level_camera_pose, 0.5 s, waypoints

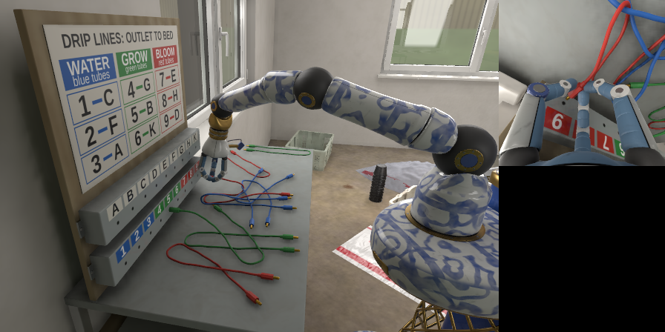R -126 469 968, -19 98 3, -2 3 -100, 7, tips 0 -17 145, 8 6 143, -4 6 141. Base. Camera 529, 0 40 92, 100 0 0
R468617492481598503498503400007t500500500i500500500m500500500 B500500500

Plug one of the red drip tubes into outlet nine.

R465617492480598503497503400000t500518490i483488488m513489489
